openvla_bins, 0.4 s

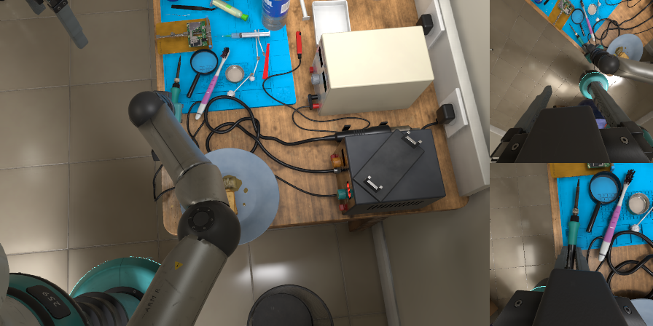R -164 -113 1037, 2 -10 100, 100 8 -2, 15. L -276 -209 683, -1 28 96, 77 61 -17, 80. Camera 984, 1 -28 -96

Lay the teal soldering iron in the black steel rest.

129 124 113 128 128 128 1 128 128 128 128 128 128 255
